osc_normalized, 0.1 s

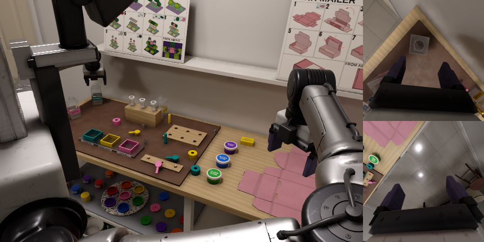R 559 -183 325, 0 0 -100, 0 -100 0, 94. L 384 880 158, 15 39 -91, 94 -35 0, 74. Base. Camera 70 -514 728, 44 74 -51, 87 -50 1

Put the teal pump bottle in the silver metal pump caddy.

[0.000, 0.000, 0.000, 0.000, 0.000, 0.000, -1.00, 0.000, 0.000, 0.000, 0.000, 0.000, 0.000, -0.57, 0.004, -0.004, 0.000]
